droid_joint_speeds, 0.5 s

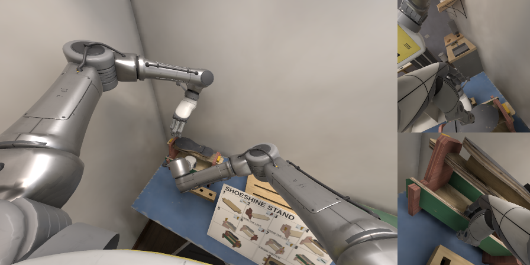R joints 67 1 -106 83 31 -82 129, 521 163 76, -1 2 -100, 98 -20 -2, 16, tips 16 34 134, 26 65 135, 7 66 135, -11 64 131. L joints 93 45 -91 92 124 -105 -125, 577 204 369, 3 16 -99, 98 -19 0, 83, tips 11 -1 134, 25 -101 135, 6 -101 135, -11 -101 132. Torso joints 924. Base. Camera 137 19 805, 69 14 -71, 20 -98 0

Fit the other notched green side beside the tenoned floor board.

[0.00, 0.00, -0.01, 0.00, -0.02, 0.00, 0.01, 0.69, -0.002, -0.004, 0.000, -0.002, 0.008, 0.000, 0.000, 0.006, 0.000, 0.000, 0.011, 0.000, 0.00, 0.00, 0.00, 0.00, 0.00, 0.00, 0.00, 0.20, 0.000, 0.000, 0.000, 0.000, 0.000, 0.000, 0.000, 0.000, 0.000, 0.000, 0.000, 0.000, 0.000, 0.000, 0.000, 0.000]
